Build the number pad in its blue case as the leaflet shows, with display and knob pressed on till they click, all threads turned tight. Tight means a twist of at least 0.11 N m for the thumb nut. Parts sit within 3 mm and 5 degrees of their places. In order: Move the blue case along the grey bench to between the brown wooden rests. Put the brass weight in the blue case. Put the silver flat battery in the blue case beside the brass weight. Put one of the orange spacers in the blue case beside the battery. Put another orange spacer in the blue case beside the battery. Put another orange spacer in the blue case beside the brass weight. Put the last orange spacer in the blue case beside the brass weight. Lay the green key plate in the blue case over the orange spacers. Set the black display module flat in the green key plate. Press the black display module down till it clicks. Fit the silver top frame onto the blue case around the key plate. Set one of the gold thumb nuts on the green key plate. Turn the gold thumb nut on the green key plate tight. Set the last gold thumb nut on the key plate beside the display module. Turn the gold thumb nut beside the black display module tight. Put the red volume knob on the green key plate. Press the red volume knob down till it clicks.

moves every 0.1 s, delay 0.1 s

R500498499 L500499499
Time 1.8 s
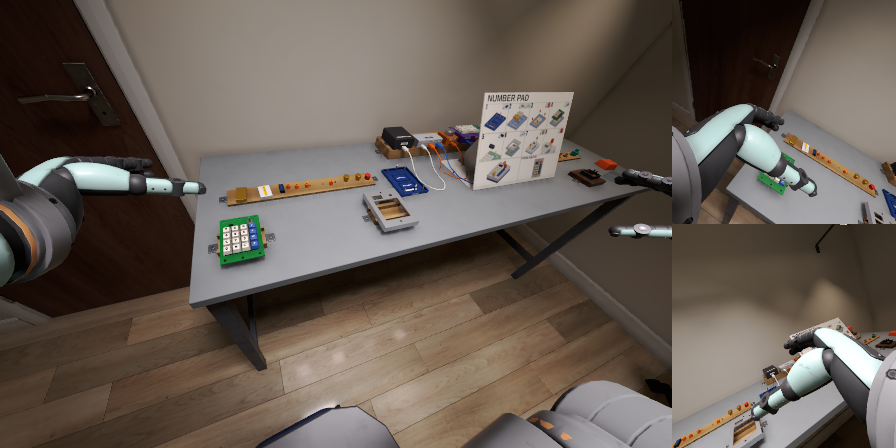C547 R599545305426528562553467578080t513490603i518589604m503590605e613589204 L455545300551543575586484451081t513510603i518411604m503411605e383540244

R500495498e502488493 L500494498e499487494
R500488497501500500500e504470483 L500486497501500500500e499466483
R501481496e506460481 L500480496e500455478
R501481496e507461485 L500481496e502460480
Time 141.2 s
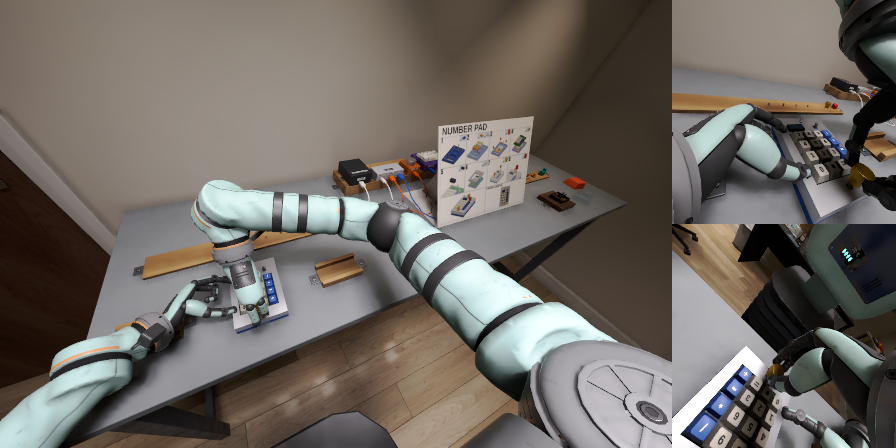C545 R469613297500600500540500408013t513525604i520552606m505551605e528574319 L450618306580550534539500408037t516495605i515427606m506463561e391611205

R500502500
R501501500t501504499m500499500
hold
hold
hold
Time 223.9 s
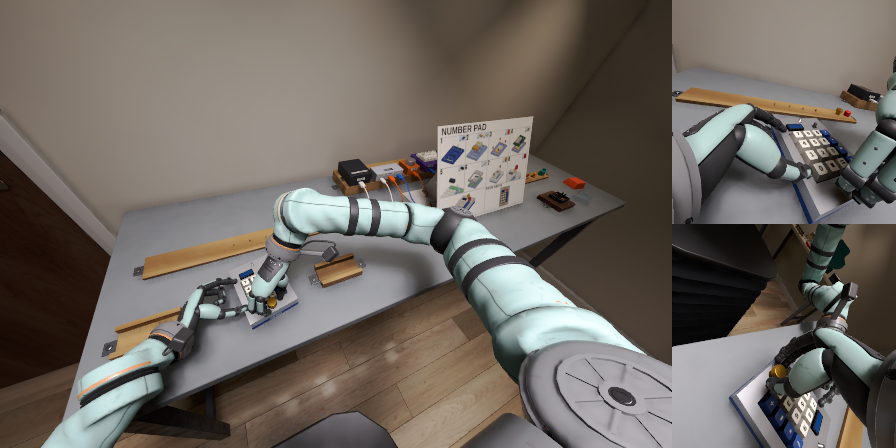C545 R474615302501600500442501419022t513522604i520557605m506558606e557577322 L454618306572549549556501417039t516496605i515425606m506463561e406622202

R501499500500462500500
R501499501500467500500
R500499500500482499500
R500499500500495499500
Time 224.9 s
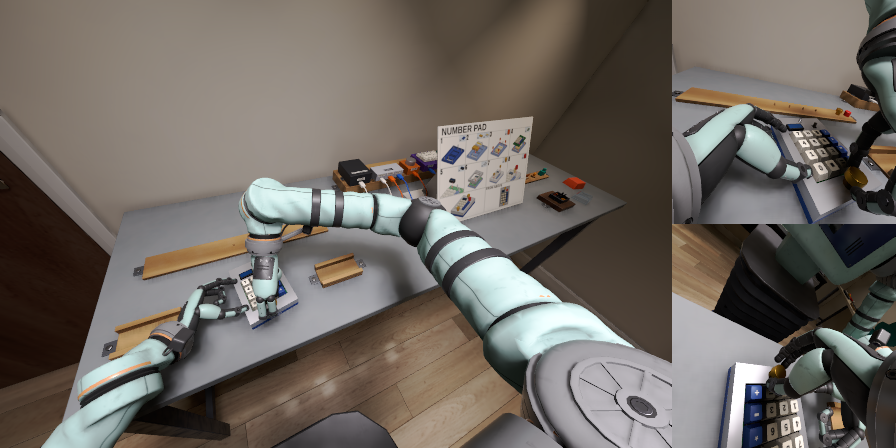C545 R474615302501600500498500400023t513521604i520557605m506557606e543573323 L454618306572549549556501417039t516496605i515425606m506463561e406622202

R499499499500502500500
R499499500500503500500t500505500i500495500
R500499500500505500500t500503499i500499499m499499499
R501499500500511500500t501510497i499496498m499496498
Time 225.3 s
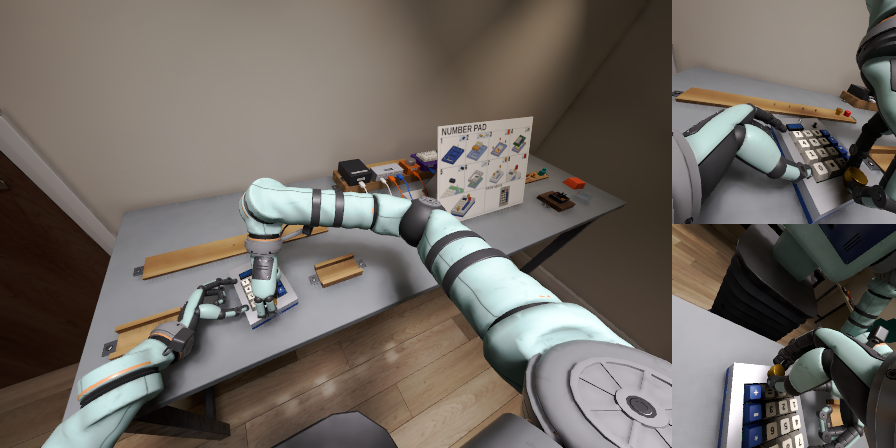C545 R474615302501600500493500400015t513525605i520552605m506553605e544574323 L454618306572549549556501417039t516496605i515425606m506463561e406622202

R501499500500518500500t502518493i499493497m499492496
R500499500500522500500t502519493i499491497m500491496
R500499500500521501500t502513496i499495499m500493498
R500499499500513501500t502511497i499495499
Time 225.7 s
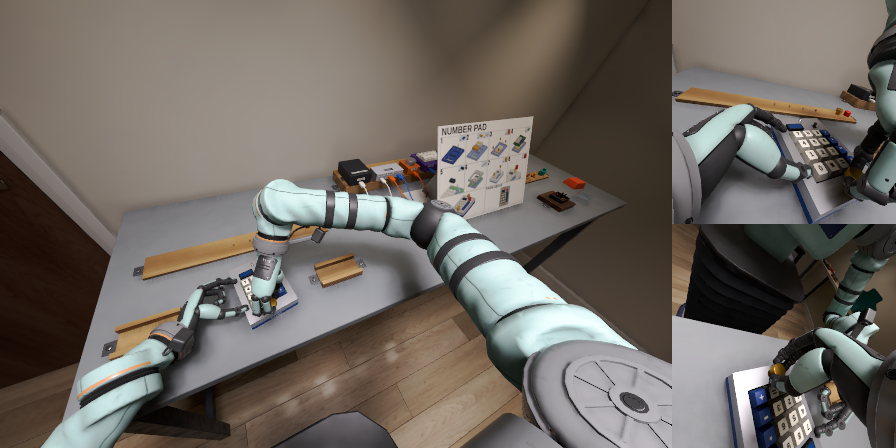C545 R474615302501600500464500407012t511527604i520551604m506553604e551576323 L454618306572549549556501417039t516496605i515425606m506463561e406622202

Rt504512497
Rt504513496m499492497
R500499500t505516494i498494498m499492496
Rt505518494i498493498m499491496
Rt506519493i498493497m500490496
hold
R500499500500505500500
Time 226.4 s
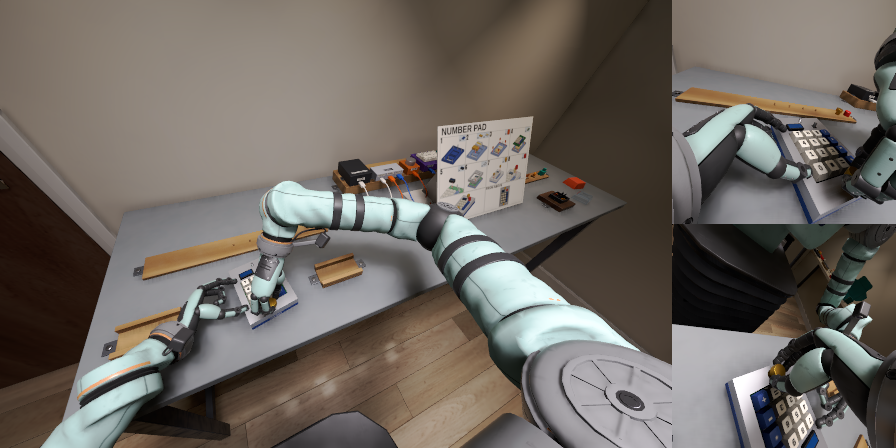C545 R474615302501600500461500408012t511527604i520550605m505552605e552576323 L454618306572549549556501417039t516496605i515425606m506463561e406622202

R500499500500515500500e510505498
R500499500500523500500
R500499500500525500500
R500499500500520500500
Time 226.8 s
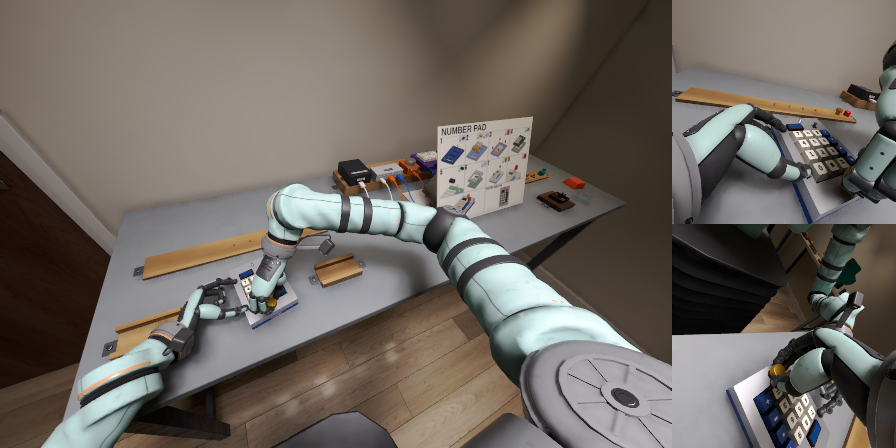C545 R474615302501600500444500417012t509527604i520550604m506552605e556577322 L454618306572549549556501417039t516496605i515425606m506463561e406622202

R500499500500510500500t509518493m499489495
R500499500500503500500
Rt511518493
hold
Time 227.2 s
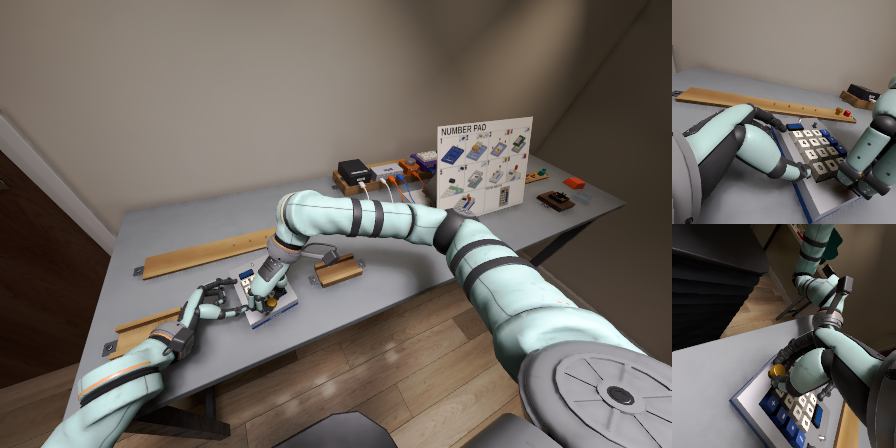C545 R474615302501600500430500429011t509527603i520550604m506553605e560577322 L454618306572549549556501417039t516496605i515425606m506463561e406622202

hold
hold
hold
hold
Rt511519493m498489494
hold
hold
hold
hold
Rt511519493m500490496
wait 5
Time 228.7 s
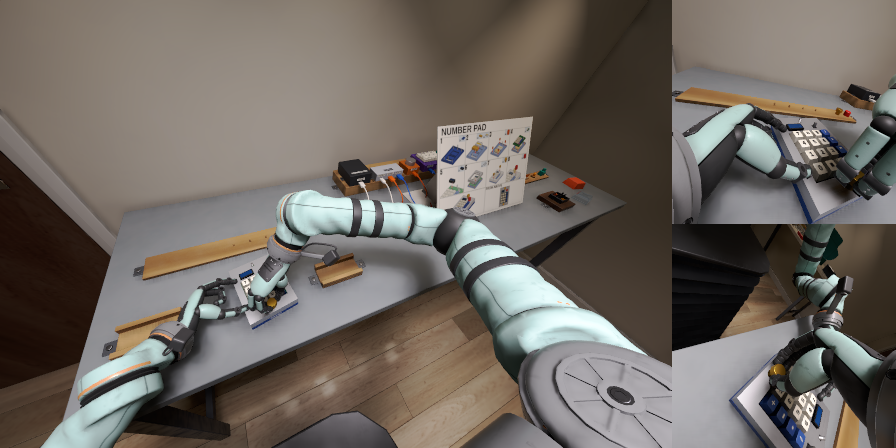C545 R474615302501600500430500429011t511527604i520550604m505552605e560577322 L454618306572549549556501417039t516496605i515425606m506463561e406622202

Rt510518493
R500498500t505509497i499497499m500495498
Rt496499500i500501500m500499500
Rt493497500m500501500
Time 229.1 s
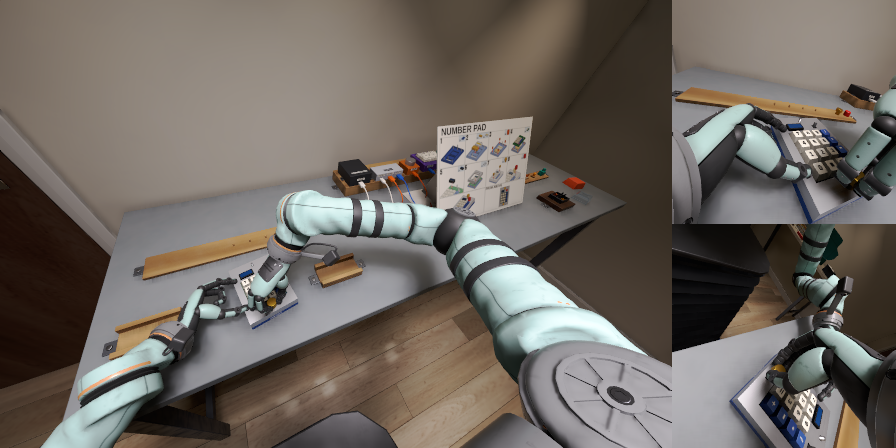C545 R474615302501600500430500429010t518528603i520550604m505553605e560577322 L454618306572549549556501417039t516495605i515425606m506463561e406622202

R500497501t494497500i500502500m500502500
R500490501500501500500t496498500i500502500m500502500
R501483505500503500500t498497500i500503500m500503500
R504485521500511500500t500492500i500508500m500506500
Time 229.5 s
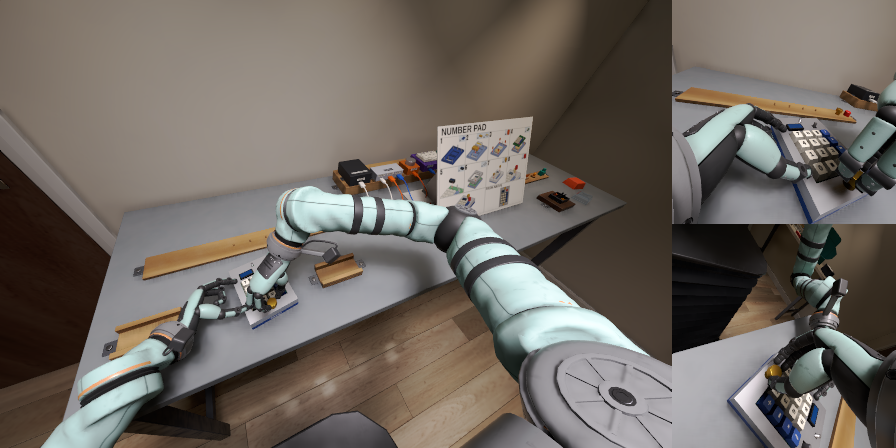C545 R474611303501600500428500431017t512524604i520553604m505555605e560575323 L454618306572549549556501417039t516496605i515425606m506463561e406622202

R508490539500520500500i500507501m500506500
R510496548500525500500i500506501
R511500551501527500500t501498501
R511502553501528500500
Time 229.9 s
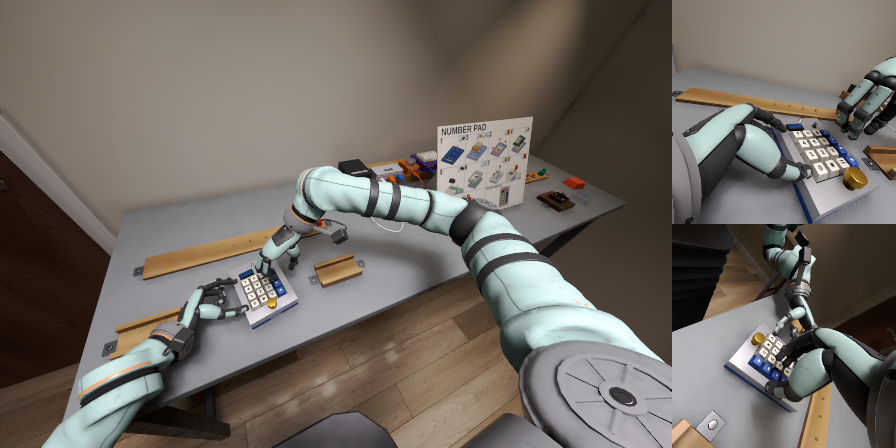C545 R478609323501600500408501460031t512517604i520561605m505561605e569571322 L454618306572549549556501417039t516496605i515425606m506463561e406622202

R511502553501528500500
R511501553501528500500
R511501553501527500500
R510502552501527500500
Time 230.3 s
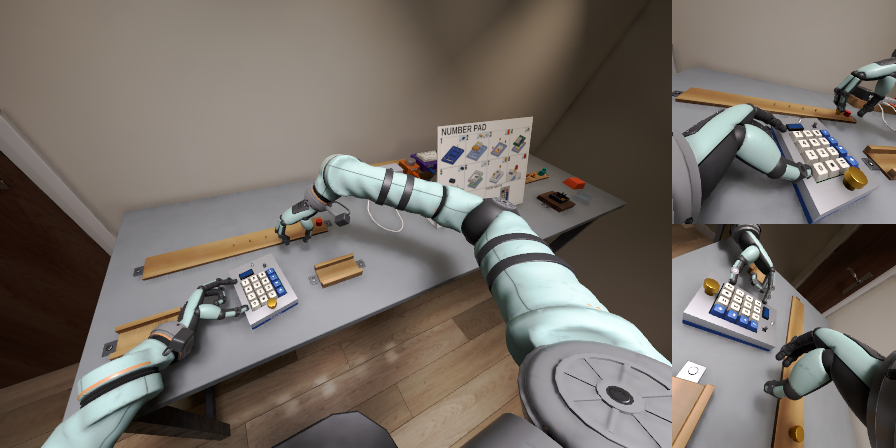C545 R482610346501600499400501501031t512517605i520561605m505561605e573570321 L454618306572549549556501417039t516496605i515425606m506463561e406622202

R509502549501526500500
R508501540501521500500
R506501528501515500500
R503503516501509500500
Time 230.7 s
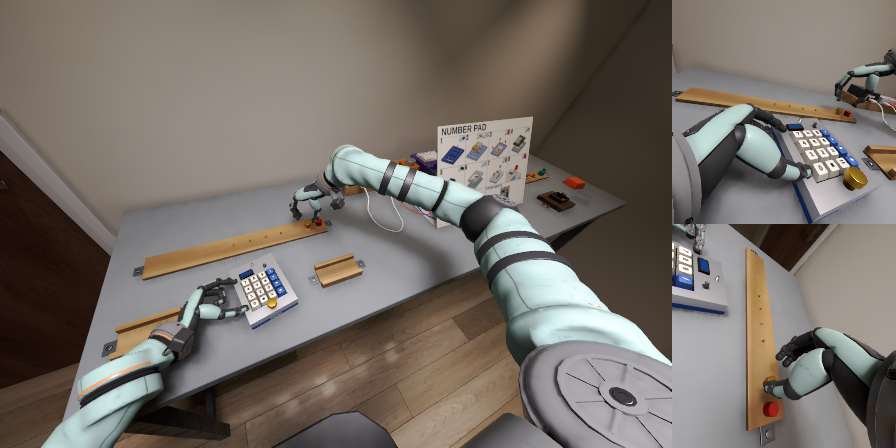C545 R486611364500600499405501532031t512517605i520561605m505561605e572568322 L454618306572549549556501417039t516496605i515425606m506463561e406622202

R501504507501504499500
R500504502
hold
R500501499
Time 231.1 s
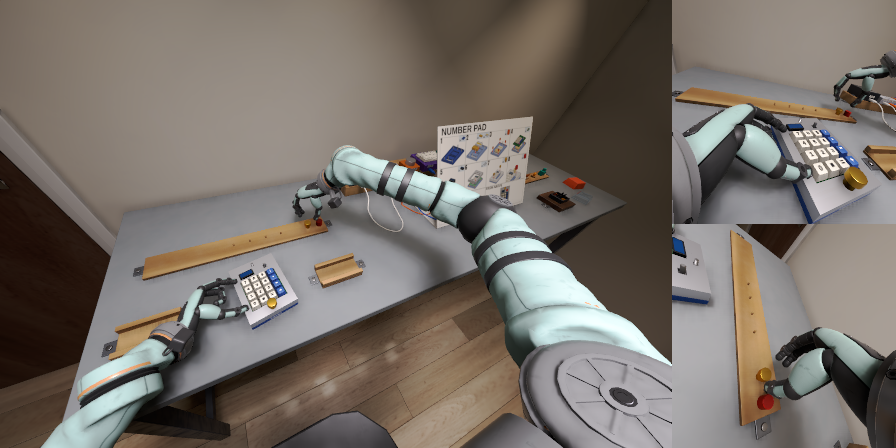C545 R486613366501600500407501536031t512517605i520561605m505561605e571569322 L454618306572549549556501417039t516496605i515425606m506463561e406622202

hold
hold
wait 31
R500506500500501501500
R499513500
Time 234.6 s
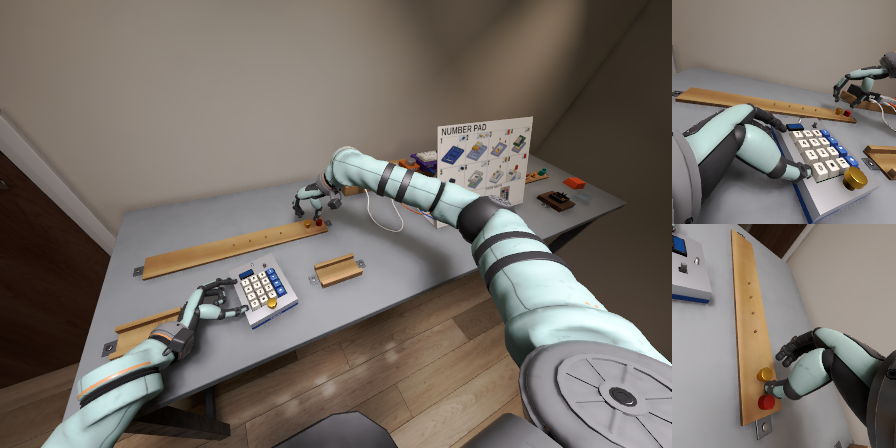C545 R486613366501600500407501536031t512517605i520561605m505561605e571570322 L454618306572549549556501417039t516496605i515425606m506463561e406622202

R500513499500501501500
R500510499
R500506499
R500503500
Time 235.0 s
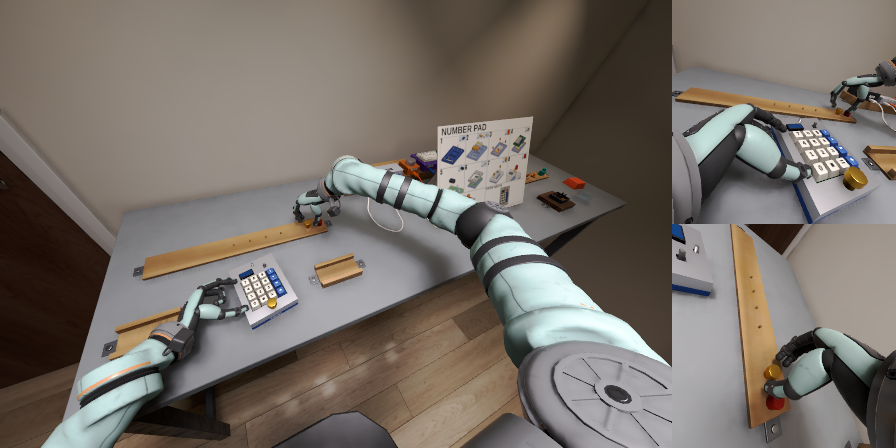C545 R486619366500600500407500537031t512517605i520561605m505561605e571573321 L454618306572549549556501417039t516496605i515425606m506463561e406622202

hold
hold
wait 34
Rt500505500i500497500m500497500
Rt500507500i500491500m500491500
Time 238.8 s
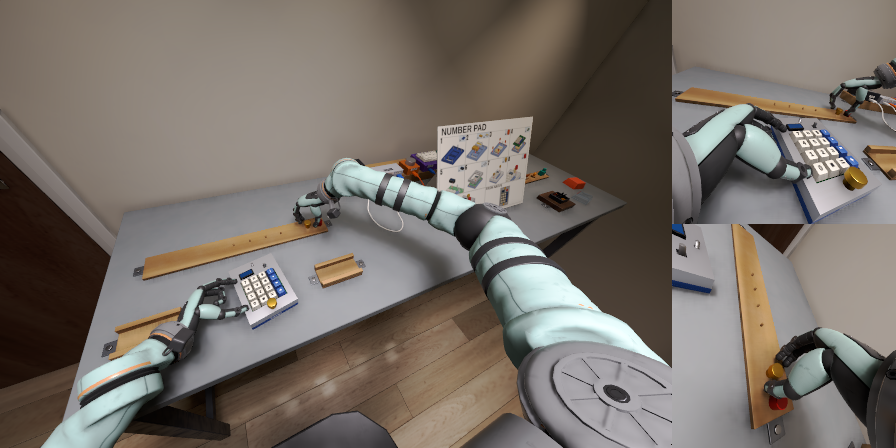C545 R486619366500600500407500537031t512517605i520561605m505561605e571573321 L454618306572549549556501417039t516496605i515425606m506463561e406622202

Ri500490500m500490500
Rt500506500i500494500m500495500
Rt500505500i500496500m500496500
Rt500503499i500498499m500499499
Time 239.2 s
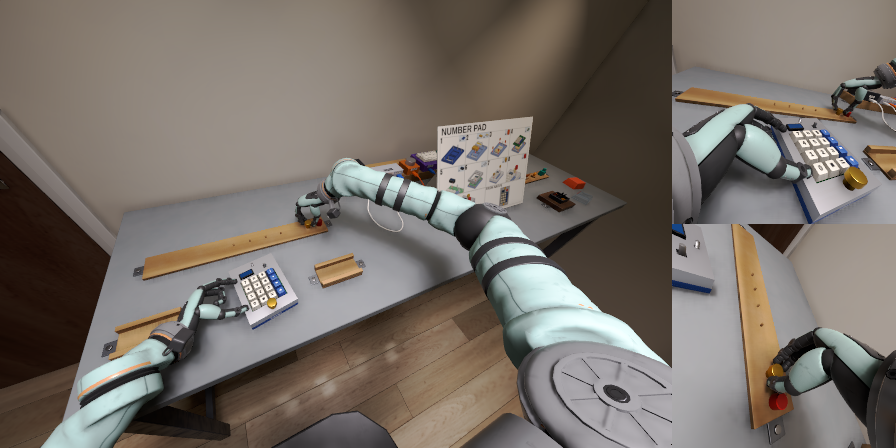C545 R486619366500600500407500537015t512525605i520553606m505553605e571573321 L454618306572549549556501417039t516496605i515425606m506463561e406622202

Rt501505498i499497499m500498499
Ri499497499
Rt501506498i499495499m500497499
R500494499
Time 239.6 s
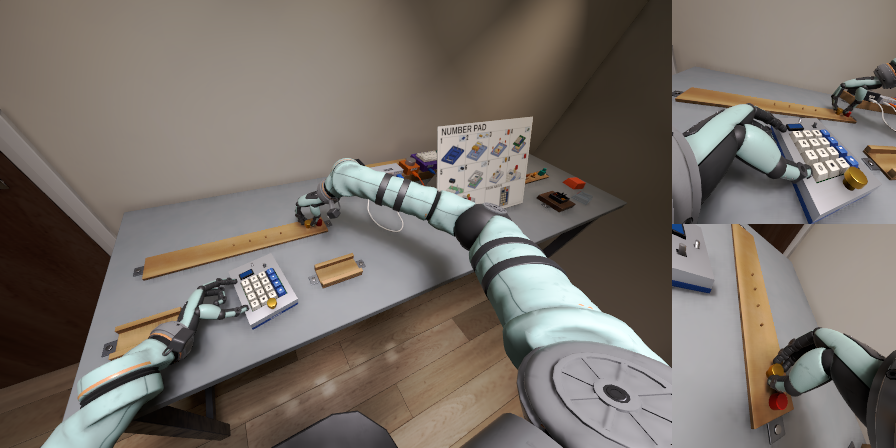C545 R486620366500600500407500537014t513526604i520552605m505552605e571573321 L454618306572549549556501417039t516496605i515425606m506463561e406622202

R499489498500499500500
R497488495500494500500
R493490490500486500500
R486492482500473500500
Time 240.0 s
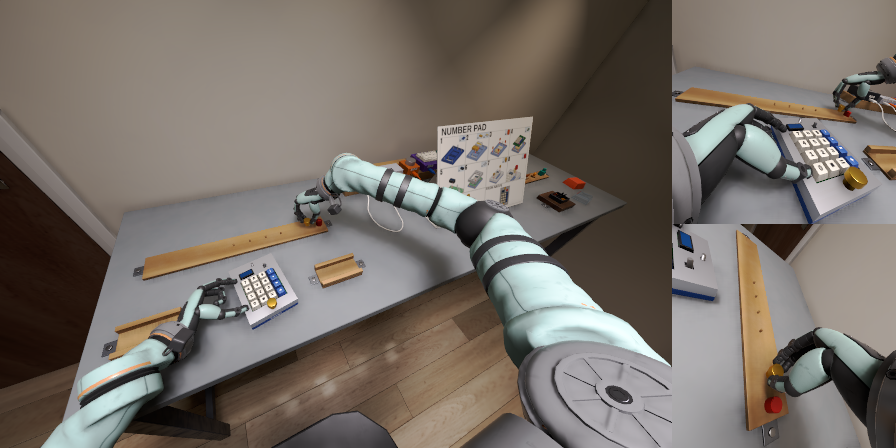C545 R485616364500600500405500531013t513525604i520551606m505551605e571572321 L454618306572549549556501417039t516496605i515425606m506463561e406622202

R481494475500463499500
R479494471500458499500
R478494471499457500500
R478494471499457500500
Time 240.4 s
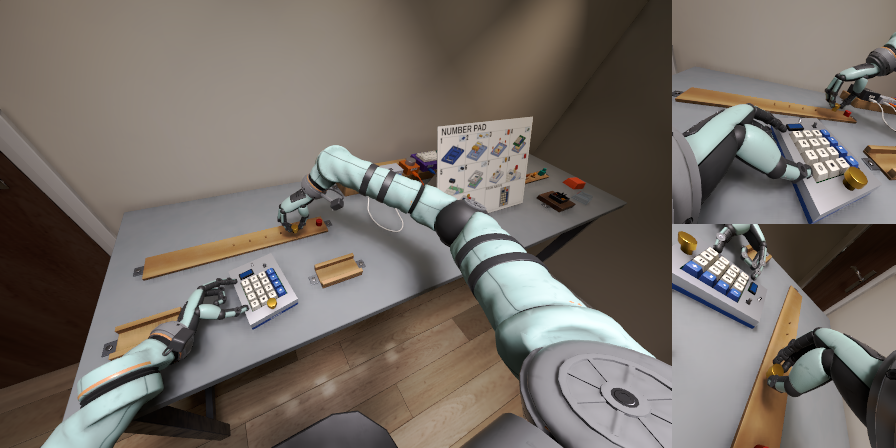C545 R476613352500600500406500467013t513525604i520551606m505551605e558573323 L454618306572549549556501417039t516496605i515425606m506463561e406622202

R478495470500457499500
R479495470500457499500
R479494471499457500500
R479494471500457500500
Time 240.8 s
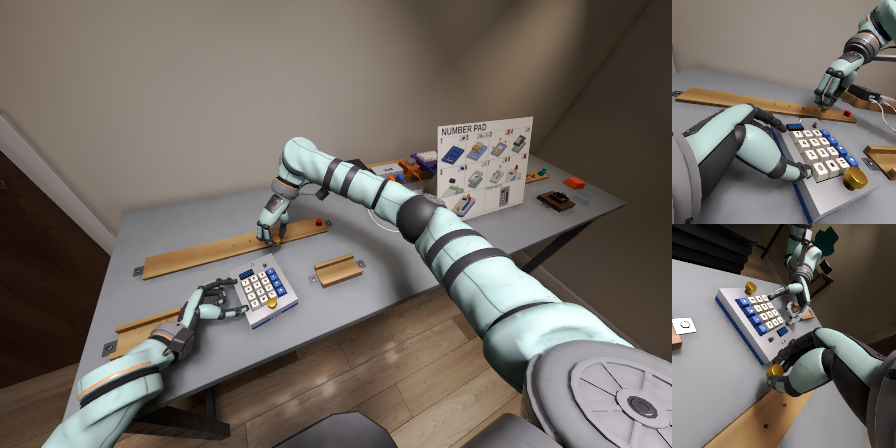C545 R466611339500600500446500416013t513525604i520551606m505551605e537571323 L454618306572549549556501417039t516496605i515425606m506463561e406622202

R480495471500458500500
R482495475500464499500
R486496481500471499500
R492500488500482500500
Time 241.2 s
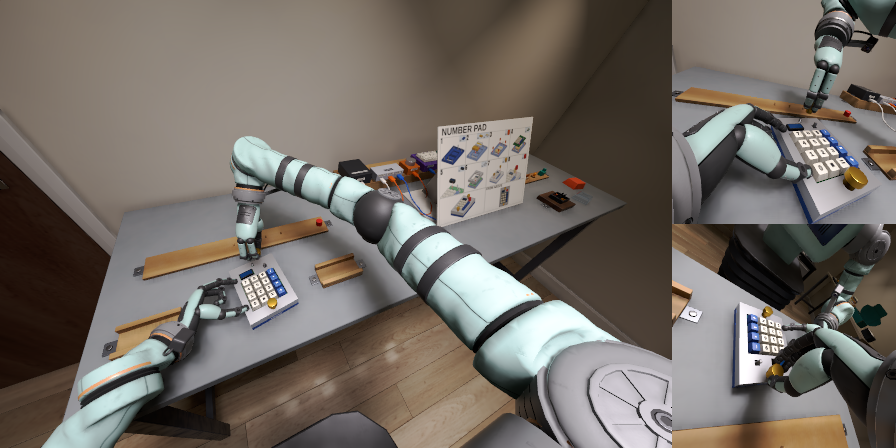C545 R458610328501600500499500400013t513525604i520551606m505551605e518566317 L454618306572549549556501417039t516496605i515425606m506463561e406622202

R497503494500492500500
R500503497
R502502499
R502500500501500500500
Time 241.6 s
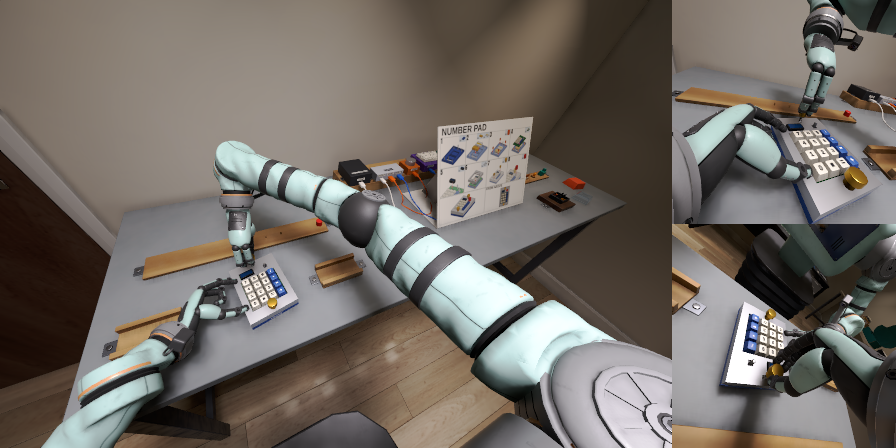C545 R457611326501600500507500400013t513525604i520551606m505551605e515567315 L454618306572549549556501417039t516496605i515425606m506463561e406622202

R501499500
R501499500
hold
hold
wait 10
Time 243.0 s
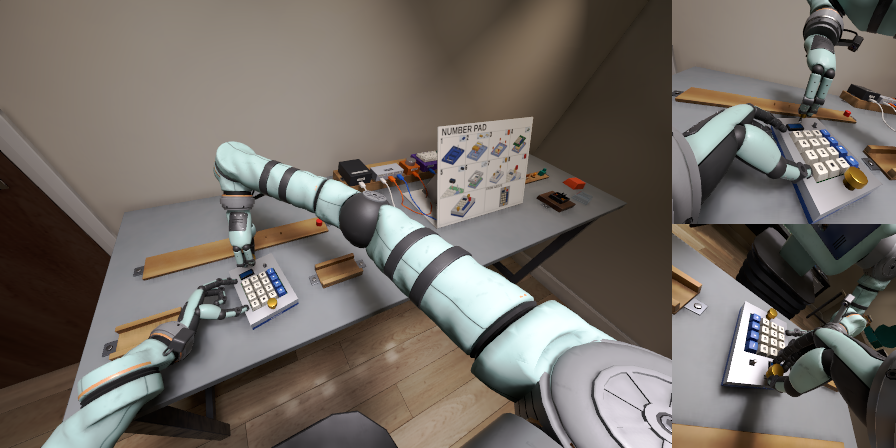C545 R457611326501600501507500400013t513525604i520551606m505551605e515567316 L454618306572549549556501417039t516496605i515425606m506463561e406622202

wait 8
Rt500506499m500499500
hold
hold
hold
hold
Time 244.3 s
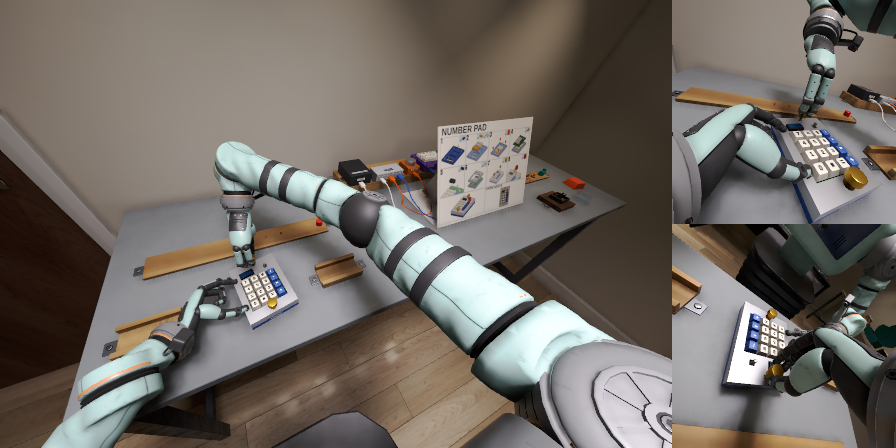C545 R457611326501600501507500400013t512525604i520551606m505552605e515567316 L454618306572549549556501417039t516496605i515425606m506463561e406622202

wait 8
Rt502505499m500498500
R501500500
R500502500
R500503499499500501500
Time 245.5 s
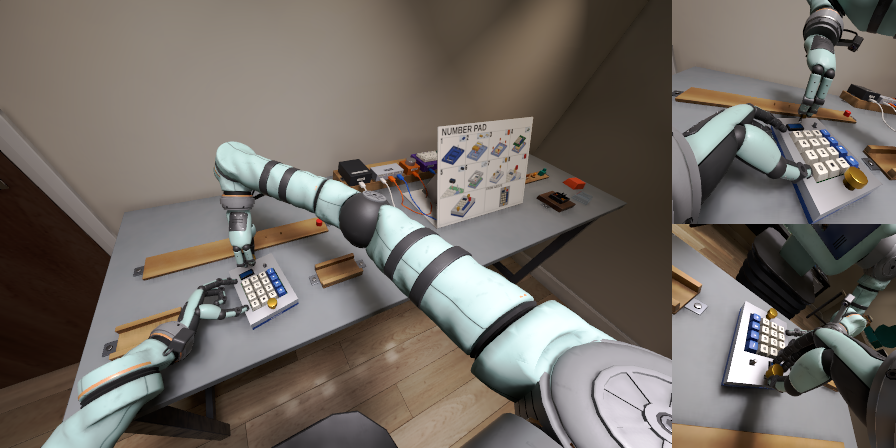C545 R457612327501600500507500400014t513525604i520551606m505551606e515567315 L454618306572549549556501417039t516496605i515425606m506463561e406622202

R501503499
R501503500
R501502500
R501501499
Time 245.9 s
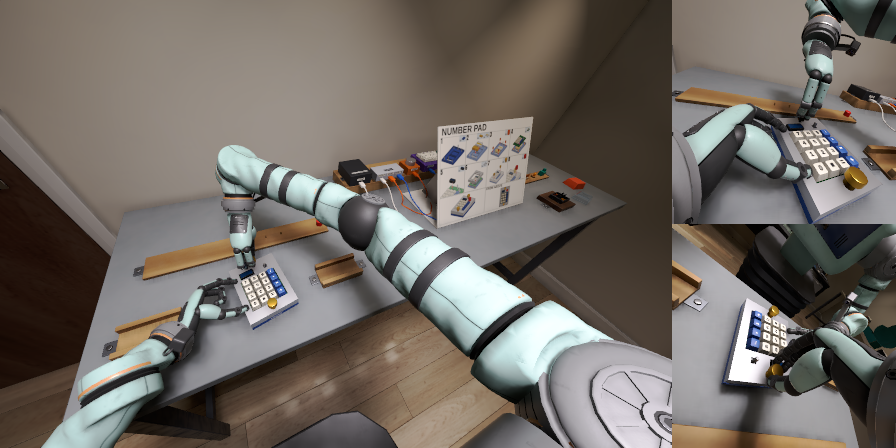C545 R457613326500600500507500400014t513525605i520551606m505551606e515568315 L454618306572549549556501417039t517496605i515425606m506463561e406622202

hold
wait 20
R501500500500502500500
R501500500500511499500
R502500500501523499500
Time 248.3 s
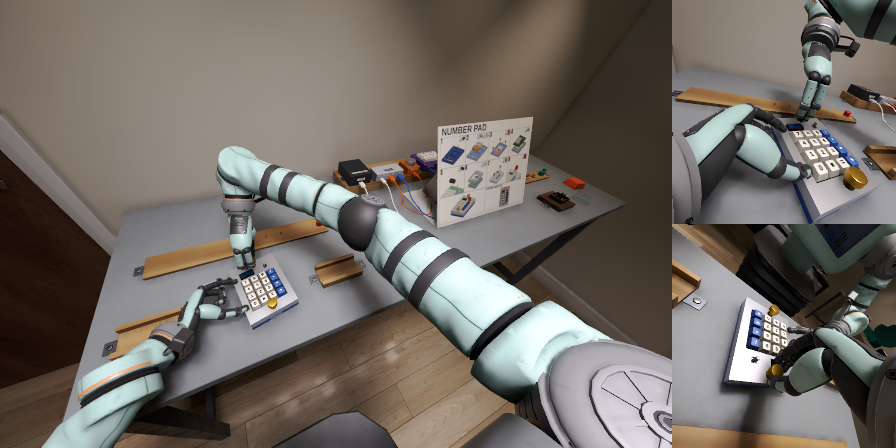C545 R457614326500600500503500400013t513525605i520551605m505551605e517569316 L454618306572549549556501417039t517496605i515425606m506463561e406622202

R502499500501536500500
R502499500500546500500
R502500500500551501500
R502500500500552501500
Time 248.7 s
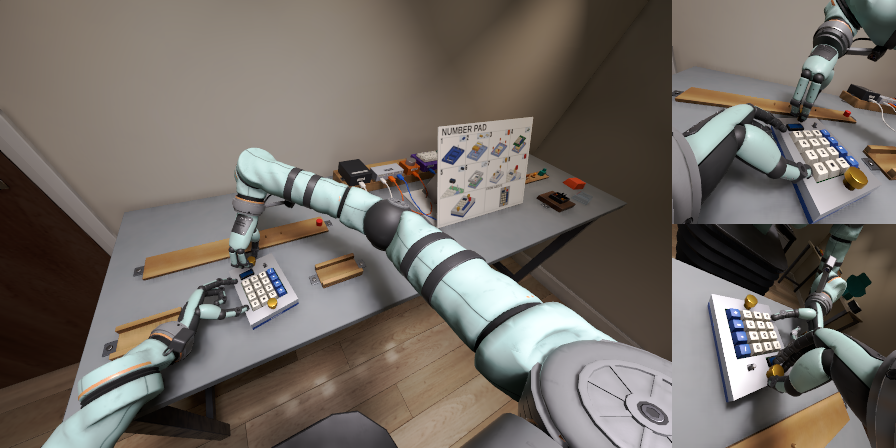C545 R457614326502600501457501410013t512525605i520551605m505551606e530574320 L454618306572549549556501417039t516496605i515425606m506463561e406622202

R502499500500552501500t502506499m500497499
R502499500500551501500
R502500500500551501500
R502500500500551500500
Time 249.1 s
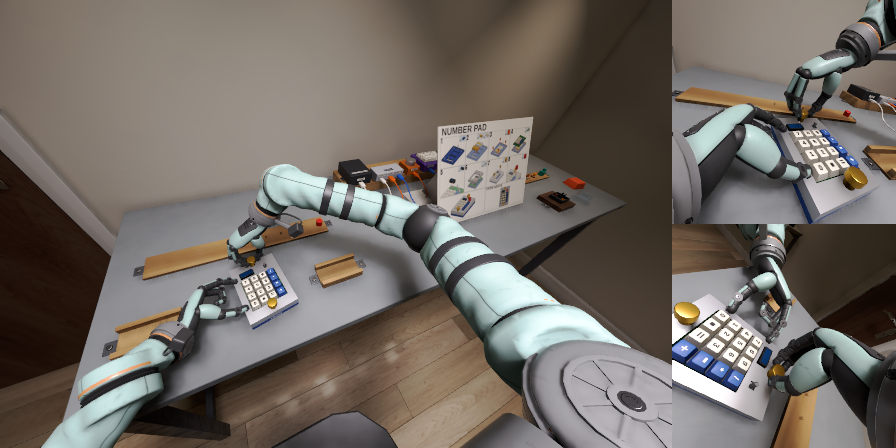C545 R457614326502600501406502467013t512525605i520551605m505552606e548577323 L454618306572549549556501417039t516496605i515425606m506463561e406622202

R502500500500551500500
R501500500501552501500
R501500500501552501500
R502500500501551500500
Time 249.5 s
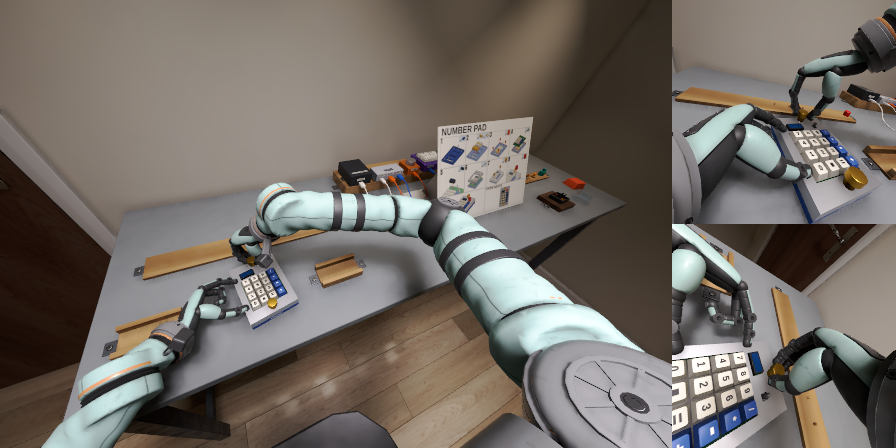C545 R457614327502600500409502542013t512526604i520552606m505553606e551573324 L454618306572549549556501417039t516496605i515425606m506463561e406622202

R502500500501551500500t502504499m500495498
R501499499501552500500
R502499500501552500500
R502499500501548500500
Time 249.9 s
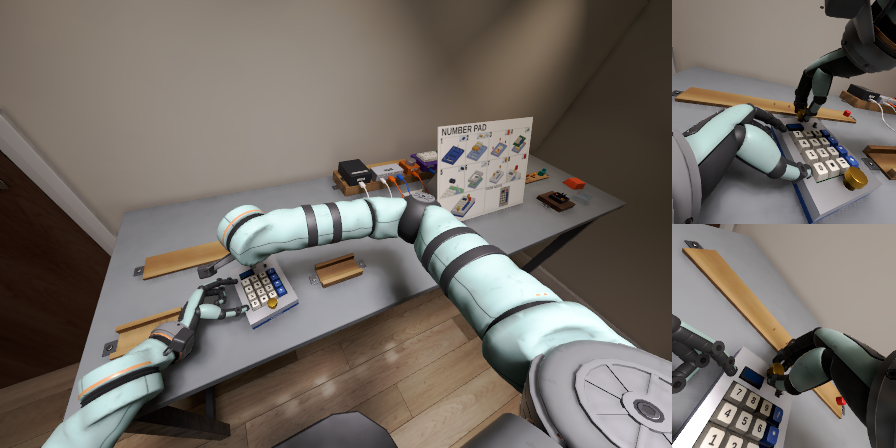C545 R457614326501600499475501597013t513526605i520552606m505552606e534569322 L454618306572549549556501417039t516496605i515425606m506463561e406622202

R501499500501530499500
hold
hold
Rt499505499
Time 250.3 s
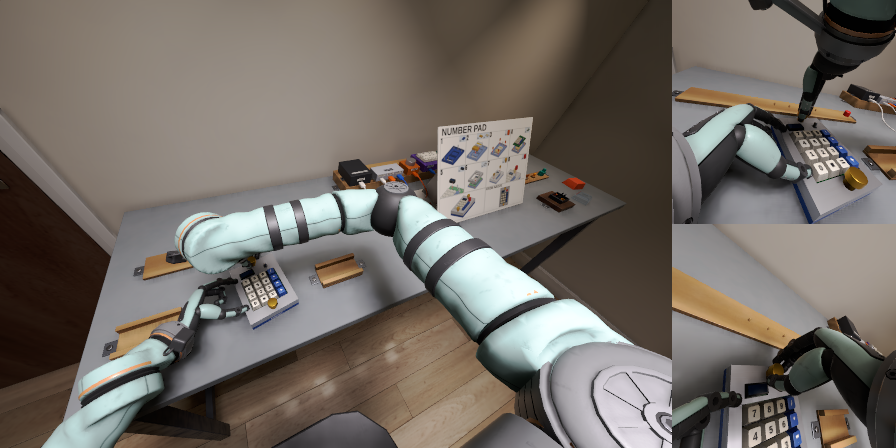C545 R457614327501600500511500599013t514525605i520552606m505551605e527565321 L454618306572549549556501417039t517496605i515425606m506463561e406622202

hold
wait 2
R502499499500496500500t499504499i499497499m500498499
R502499499500490500500t500501500i500499500m500499500
R501499499500480500500t500499500i500501500m500501500
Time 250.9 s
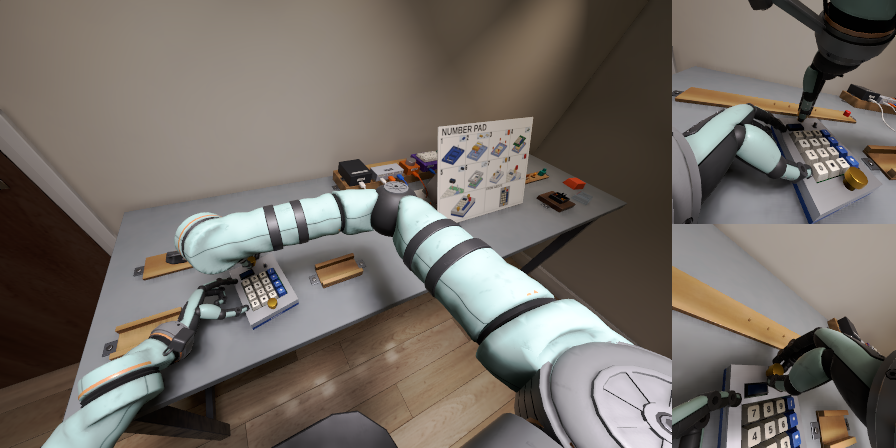C545 R457614327501600500508500600013t513525605i520552606m505551605e527565321 L454618306572549549556501417039t517496605i515425606m506463561e406622202

R501499500500470500500t500498500i500501500m500501500
R501500500499458500500t500498500i500501500m500502500
R501500499499450501500t500497500i500502500m500503500
R501499499499446501500t500496500i500503500m500504500
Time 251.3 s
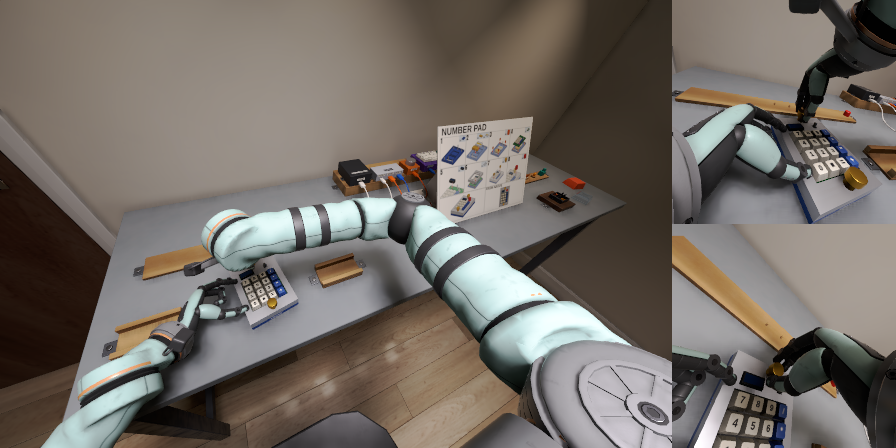C545 R457614327502600500465501594017t513524605i521554606m505553606e538572323 L454618306572549549556501417039t516496605i515425606m506463561e406622202

R501499500499446501500t500497500i499503499m500504499
R500498500499446501500
R500498501500446501500i500501500m500501500
R500498501499446501500t500501500
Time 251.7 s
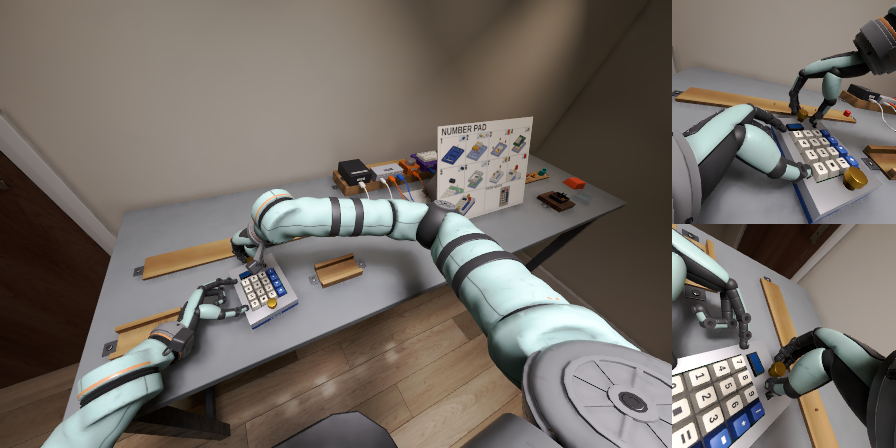C545 R457614326502600500408502538024t513520605i520557605m505557605e552575323 L454618306572549549556501417039t516496605i515425606m506463561e406622202

R500499500499446500500
R500498500499446501500i500499500
R500498500499446501500
R500499500499445500500
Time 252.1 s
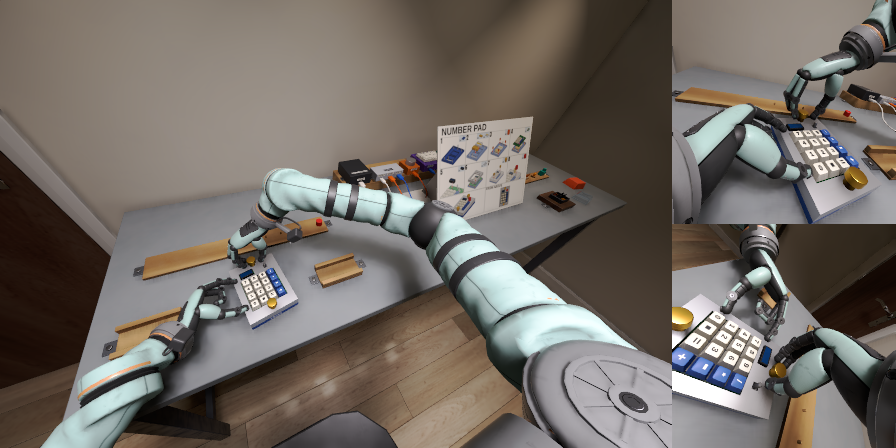C545 R457614327501600500409501458024t513521605i520558606m505557605e547575323 L454618306572549549556501417039t516496605i515425606m506463561e406622202

R500499499500445500500t499500500
R500499499500446500500
R500499499500450500500
R500498499501469499500
